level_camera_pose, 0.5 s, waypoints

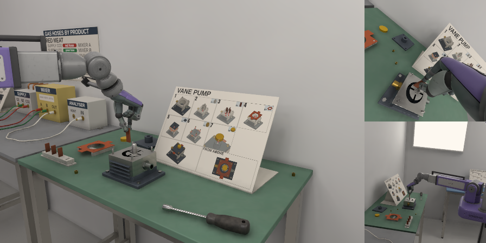R -181 251 909, -1 100 -3, 66 3 75, 0, tips 16 42 122, 16 57 121, 7 33 71, -8 28 65, -17 31 56. Base. Camera 1235, 0 25 97, 100 1 0
R455563477499600497566503575000t500500500i500500500m500500500r500500500l500500500 B500500500

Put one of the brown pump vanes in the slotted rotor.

R455570477499600497566503575000t502512495i501494499r500500498l501500501
